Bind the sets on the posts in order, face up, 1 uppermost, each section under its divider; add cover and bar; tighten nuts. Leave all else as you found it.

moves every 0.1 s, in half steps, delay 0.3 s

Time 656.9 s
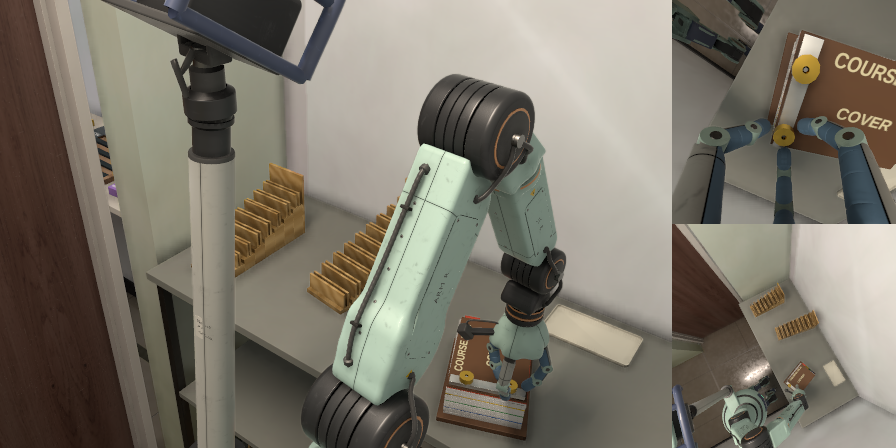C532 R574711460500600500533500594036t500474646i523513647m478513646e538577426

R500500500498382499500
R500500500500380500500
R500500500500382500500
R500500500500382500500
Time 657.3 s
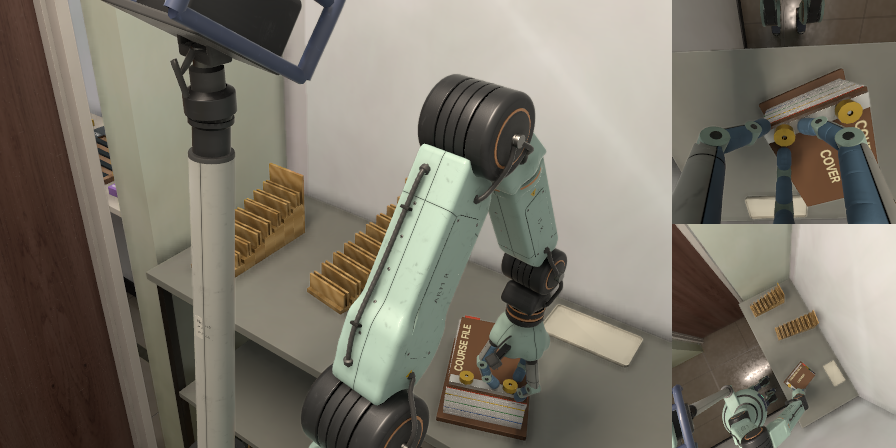C532 R574711460500600500457500590036t500474646i523513647m478513646e538577426

R500500500500382500500t500503500i497498500m502498500
R500500500500382500500t500507498i490494496m509495496
R500500500500390500500t500503500i496498500m503498500
R500500500501430498500t500503501i497498501m502499501
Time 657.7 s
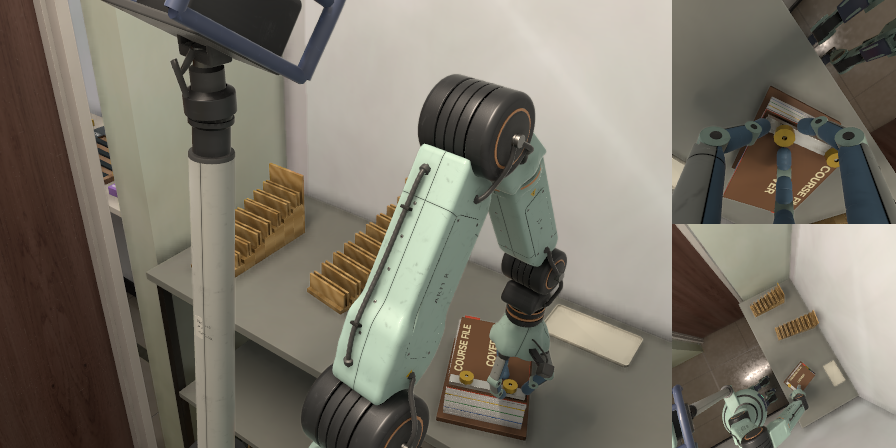C532 R574711460500600500401500511036t500474646i523513647m478513646e538577426

R500500500501476498500t500502501i499499502m496502502
Rt500504501i497498501
Rt500505498i493496497m507496497
Rt500514493i480489488m522488489
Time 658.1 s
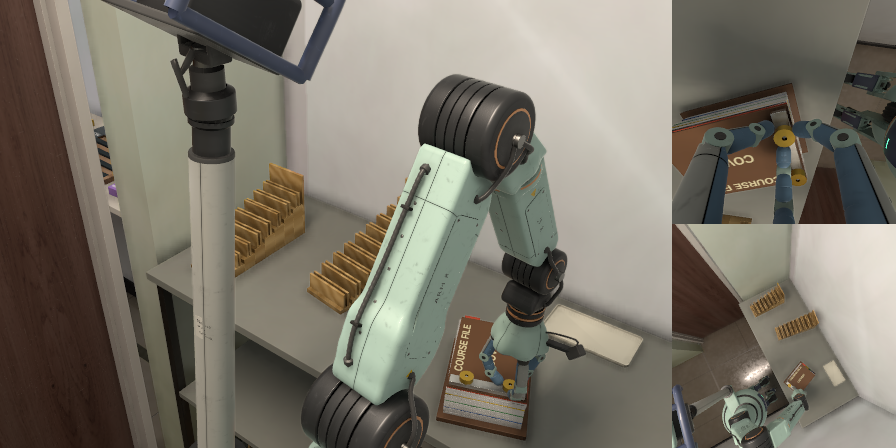C532 R574711460500600500414500449026t500479646i517510646m482510646e538577426

Rt500516491i478487485m523487487
Rt500511494i483490490m516491492
Rt500514493i480488487m518490490
Rm519490489
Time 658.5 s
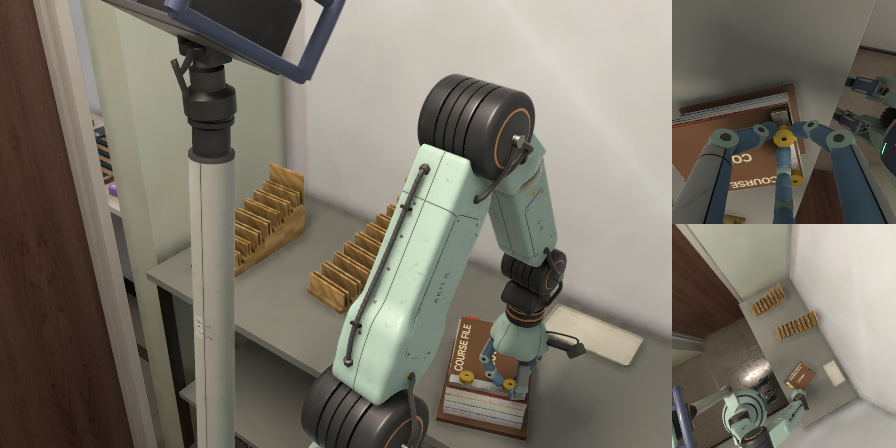C532 R574711460500600500414500449019t500483645i515509646m484509645e538577426

Rt500514492
R500498500500508500500
R500498500500550500500
R500498500500594500500i479487486m520489488
R500498500500614500500t500516491i476486483m522488486
R502498501500620500500t500519489i473485480m525486483
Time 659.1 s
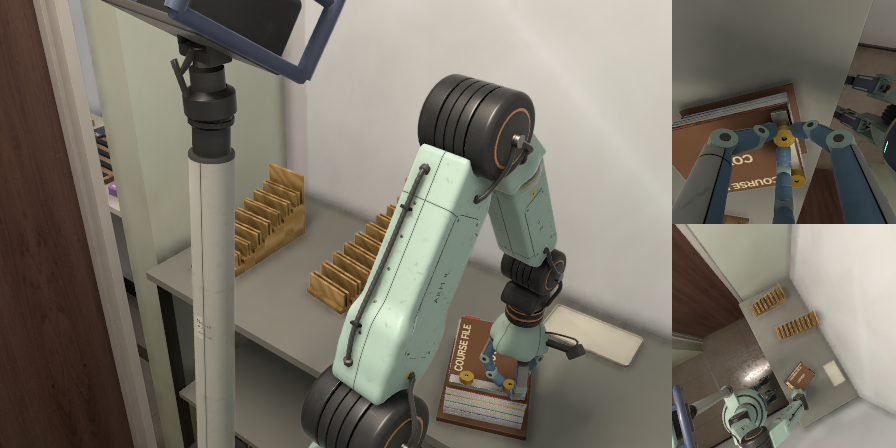C532 R574711460500600500410500456019t500483645i515508646m484509645e538577426

R502498501500620500500t500522487i470483477m528485480
R500498500502618501500t500523486i468483475m528484479
R500498500502618501500
R500498500500618500500t500522487
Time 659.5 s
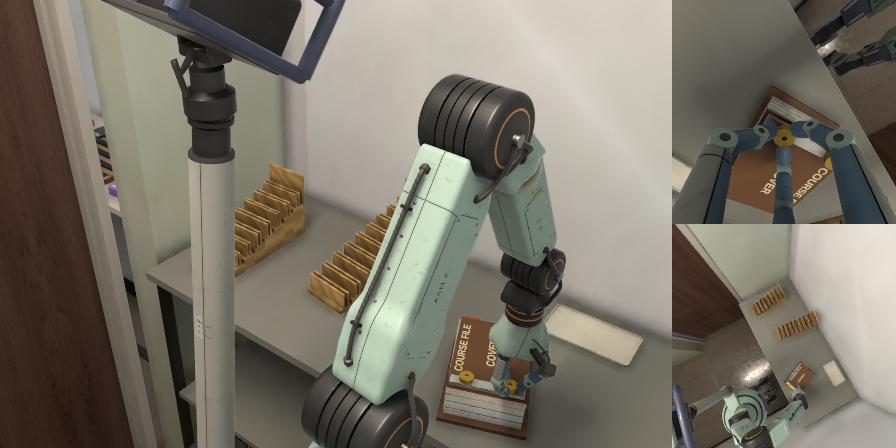C532 R574711460500600500413500549018t500484645i515507646m486508645e538577427

R500498500500618500500i469483476m527485480
R500498500500620500500
R500498500500618500500
R500498500502618501500
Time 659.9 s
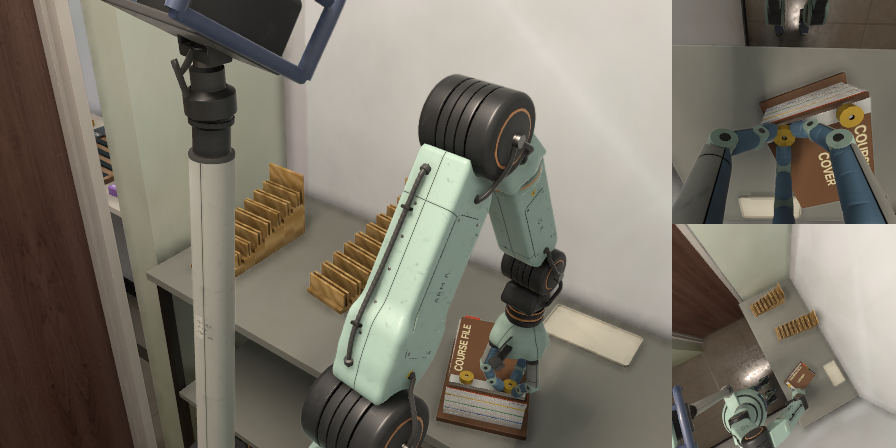C532 R574711460500600500484500599018t500483645i515507646m486508645e538577426

R500498500502618501500
R499498502500620500500
R499498502500618500500
R502498501500618500500
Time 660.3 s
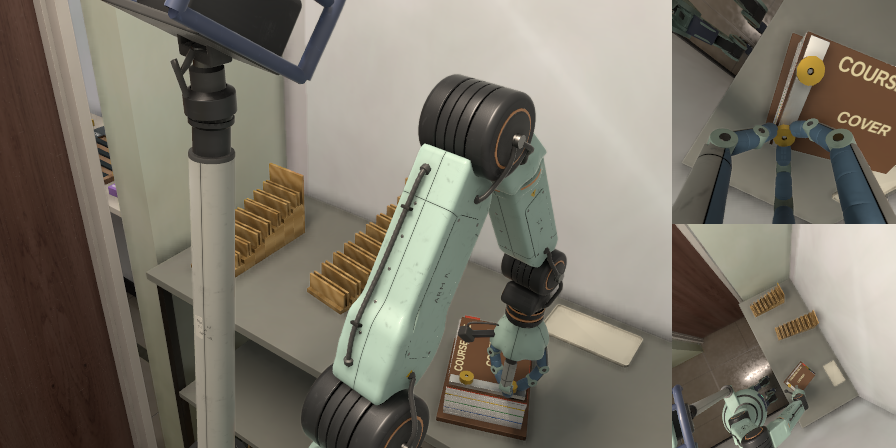C532 R574711460500600500558500581018t500483645i516507646m486508645e538577426

R502498501500618500500
R501498503500620500500
R501498503500620500500
R502498501501620498500
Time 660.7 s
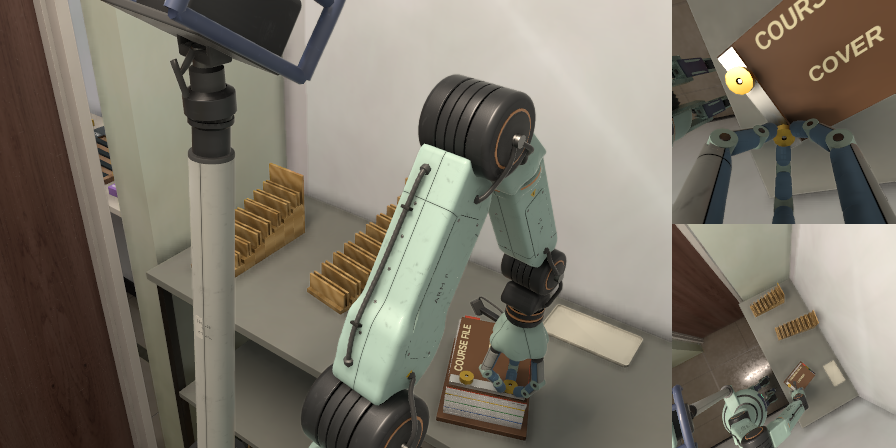C532 R574711460500600500600500505018t500483645i515507646m486508645e538577427

R502498501501618498500
R502498501502618501500
R502498501502618501500
R502498501500618500500
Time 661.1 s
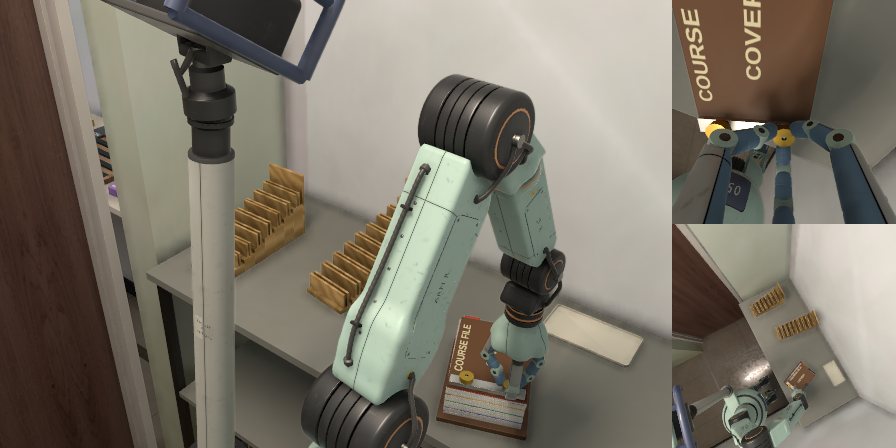C532 R574711460500600500566500425018t500483645i515507646m485508645e538577427

R502498501500618500500
R502498501500610500500t501517491i476487484m522488486
R502498501500570500500t500506497i491495495m508496496
Rt500499500i500501500m499500500
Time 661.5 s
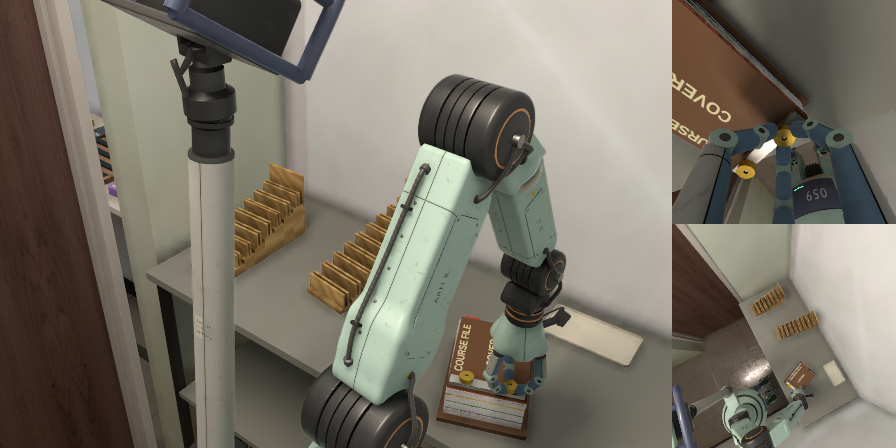C532 R574711460500600500482500402018t500484645i515507646m485508645e538577427

Rt500497500i502501500m497501500
Rt500495500i503502500m496501500
Rt500493501i506504500m495502501
Rt500495501i505504500m495503501
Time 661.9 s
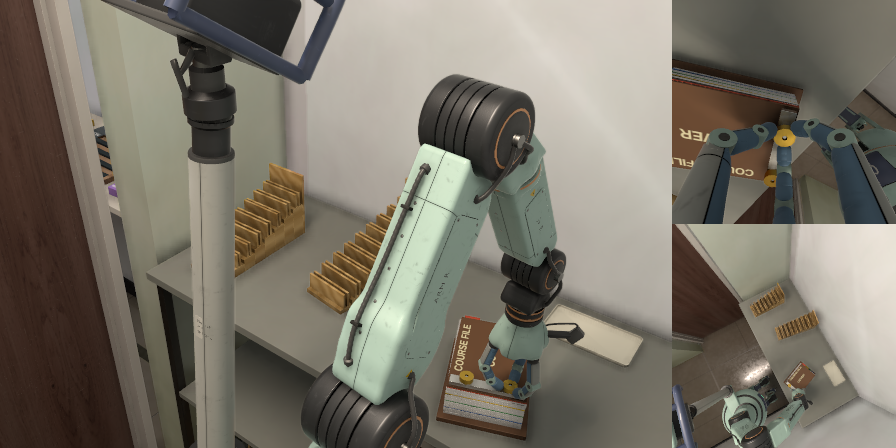C532 R574711460500600500444500417023t500481645i517509646m483510645e538577427

Rt500497501i503503500m497502501
hold
hold
R500500500500456500500
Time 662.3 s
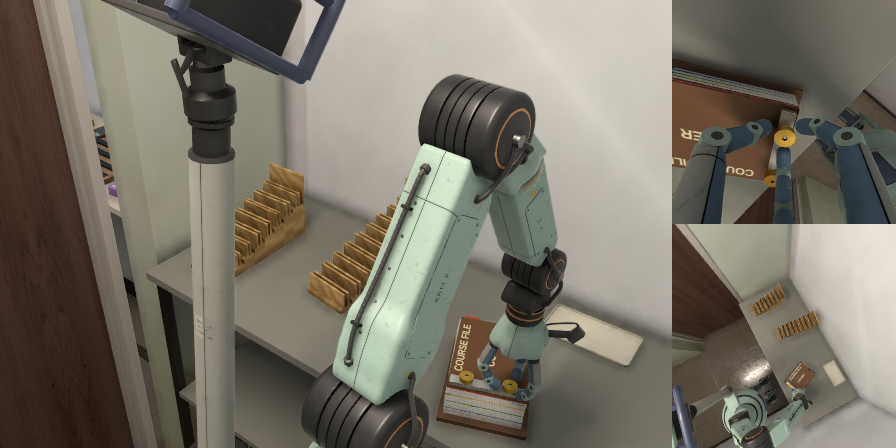C532 R574711460500600500444500417034t500475646i522512646m479512646e538577426

R500500500500414500500t500499500
R500500500500398500500
R500500500500396500500m500501500
R500500500500398500500
R500500500500398500500
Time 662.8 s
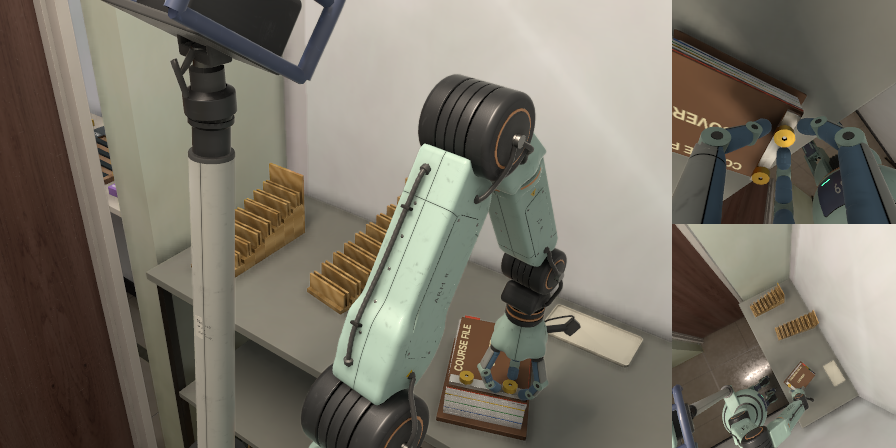C532 R574711460500600500483500402035t500474646i523513646m478512646e538577427

R500500500500396500500
R500500500500396500500
R500500500500396500500
R500500500500396500500
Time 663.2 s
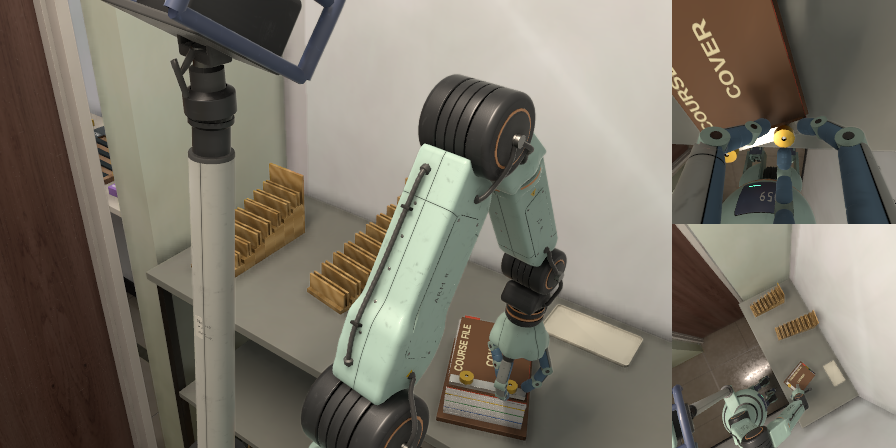C532 R574711460500600500549500413036t500474646i523513646m478513646e538577427

R500500500500396500500
R500500500500396500500
R500500500500396500500
R500500500500396500500t500503500i497499500m502498500
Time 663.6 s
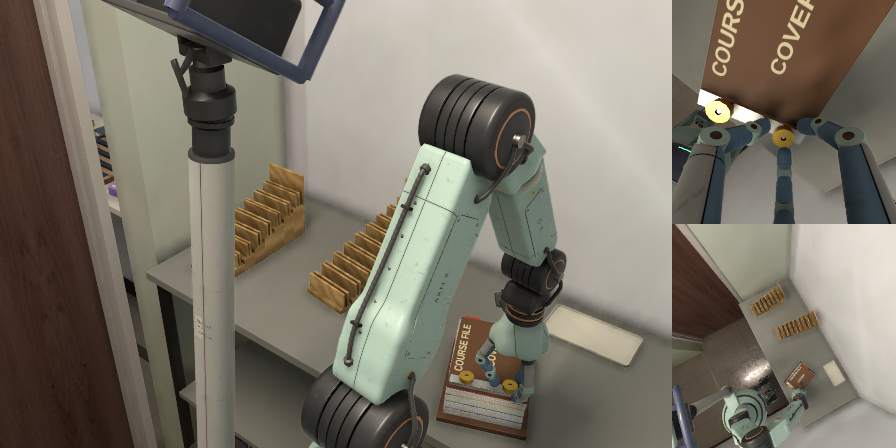C532 R574711460500600500596500473036t500474646i523513646m478513646e538577427

R500500500500396500500t500507497i490495496m509494496
R500500500500404500500t500504500i497498500m503498500
R500500500500440500500t500503501i498499501m502499501
R500500500500478500500i500500502m497502502
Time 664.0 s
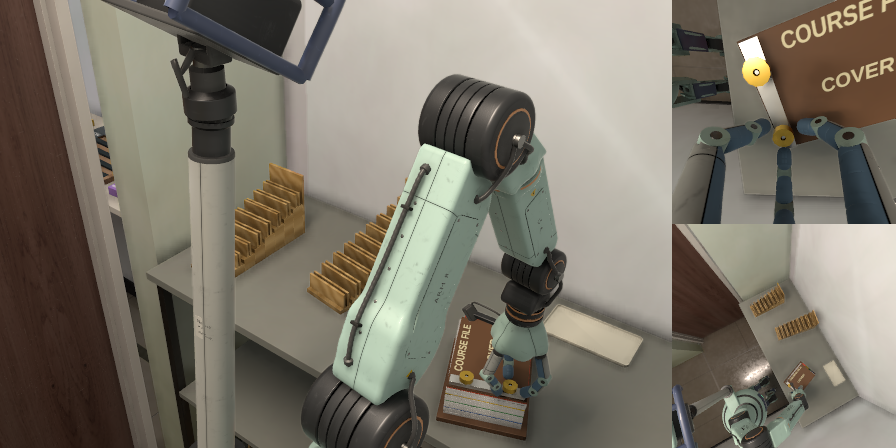C532 R574711460500600500581500558033t500476646i521512646m479512646e538577426

Rt500503501i497498501
Rt500507497i491495496m509495496
Rt500518490i478487485m525486485
Rt500528483i468481474m534480474
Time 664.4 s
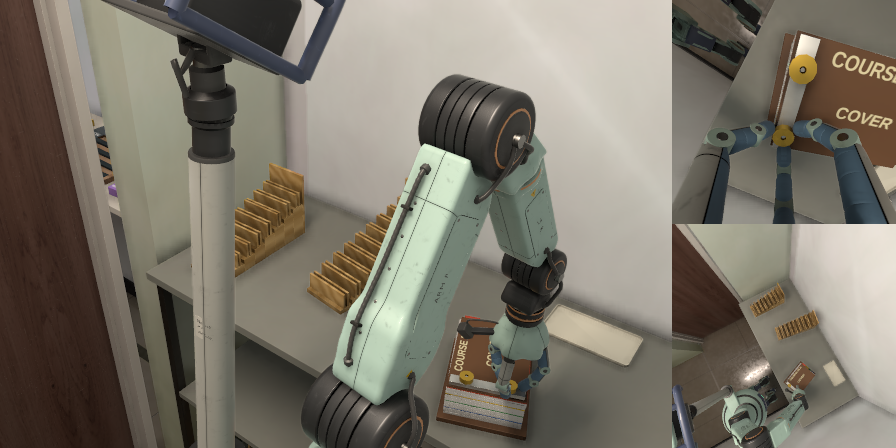C532 R574711460499600500555500584025t500480647i517510646m481511646e538577426

Rt500522487i474484480m527485481
R500498500t500517491i478487486m522489487
Rm521490487
Ri478487486
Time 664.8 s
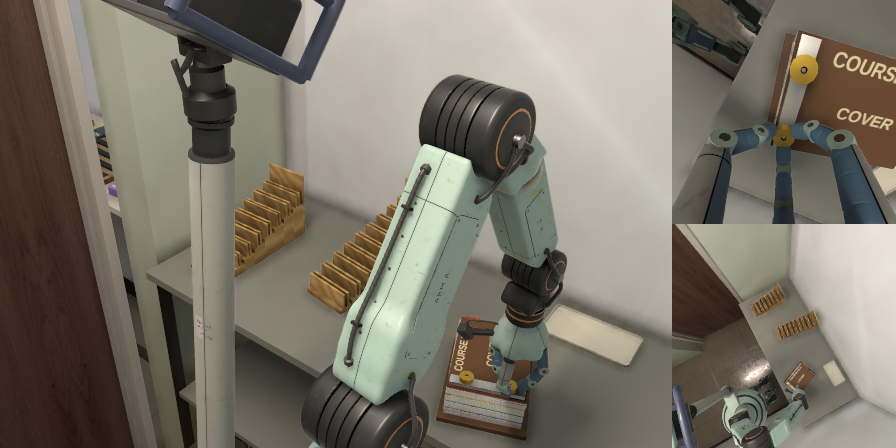C532 R574711460499600500555500583018t500483645i514508645m485507645e539577427

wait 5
R499496502i479487486m521490487
hold
Ri478486485m523490486
Rt500520489i475484482m526488483
R500498500500504500500t500524486i471482477m530485479
R500498500500522500500
R499500502500544500500t500521488i473483480m527487482
R499500502500562500500t500517491i478487485m521489487
